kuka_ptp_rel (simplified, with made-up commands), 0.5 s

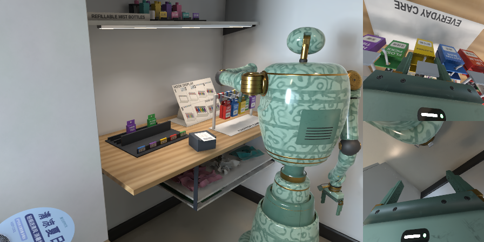R joints -18 -1 17 60 22 -42 66, 87 -311 467, 0 0 -100, 98 18 0, 110. L joints 91 18 -83 75 111 -116 132, 582 114 1001, 14 12 -98, -62 78 1, 54. Torso joints 340. Base. Camera -1255 706 1500, 94 -9 -33, -9 -100 1

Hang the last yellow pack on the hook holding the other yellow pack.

L: GRIP(66.3)
